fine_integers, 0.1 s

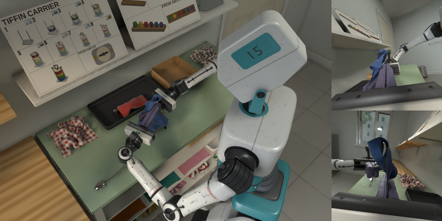R 536 3 919, 37 92 -8, 93 -37 2, 3. L 479 -33 959, -6 -98 17, -100 5 -5, 2. Base. Camera 51 764 1942, 29 -61 -74, -90 -43 0
53552,310,91914,-15504,-10754,-14483,287,47910,-3290,95912,10186,-11362,12817,167,0,0,0

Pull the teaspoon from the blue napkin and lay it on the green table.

53626,585,91217,-15580,-10756,-14414,0,47662,-3563,96396,9944,-11409,12849,0,-4,5,0
